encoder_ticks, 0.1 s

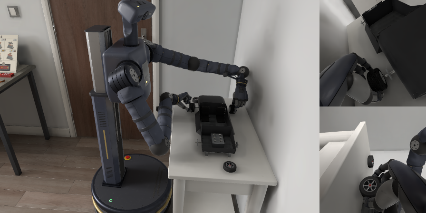R joints 29 14 -83 121 -13 -58 -5, 353 154 33, 74 18 -65, -5 98 21, 33, tips 14 14 124, 15 78 125, 6 45 63, -10 43 56, -22 42 51. L joints 66 27 -60 52 99 -83 -67, 610 165 36, -15 -1 -99, -5 100 0, 34, tips 15 -12 124, 14 -77 125, 6 -45 62, -10 -42 56, -22 -41 51. Torso joints 569. Base. Camera 365 -1153 758, -13 86 -49, 99 15 0
2380,2204,1103,3429,1897,1391,1988,33,14,14,124,15,78,125,6,45,63,-10,43,56,-22,42,51,2793,2353,1370,2643,3172,1099,1290,34,15,-12,124,14,-77,125,6,-45,62,-10,-42,56,-22,-41,51,569,0,0,2048

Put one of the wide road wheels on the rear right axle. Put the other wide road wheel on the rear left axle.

2379,2205,1104,3429,1896,1391,1988,18,16,37,120,17,56,120,6,45,63,-11,43,56,-22,42,51,2784,2366,1372,2672,3171,1104,1304,18,16,-36,120,17,-56,121,6,-45,63,-11,-42,56,-21,-41,51,569,0,0,2048
